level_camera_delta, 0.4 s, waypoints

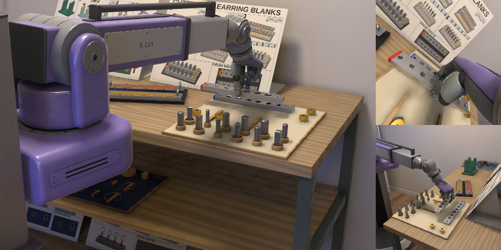R 163 553 1686, 0 100 0, 44 0 90, 28, tips 15 25 122, 24 68 123, 6 68 123, -8 29 65, -17 31 57. Base. Camera 626, 0 37 93, 100 -1 0

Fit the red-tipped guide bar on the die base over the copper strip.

R370489574500481500485t503530487i498484496m499484494r500500499l501500501 B500500500
